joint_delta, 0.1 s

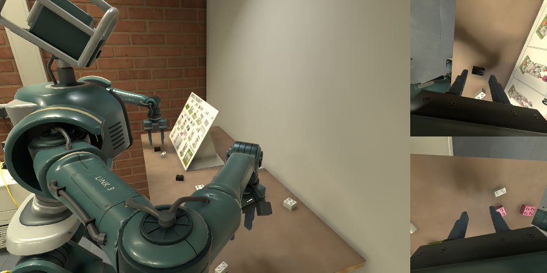R joints 91 65 -97 116 -92 85 -55, 404 -281 851, 0 0 -100, -96 -27 0, 48. L joints 102 104 -115 129 -100 81 -64, 269 415 812, -1 -1 -100, 100 -2 -1, 48. Torso joints 315. Base. Camera 191 -659 1287, 28 88 -39, 95 -30 0

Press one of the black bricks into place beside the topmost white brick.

L499499499500499499501500 B500500500
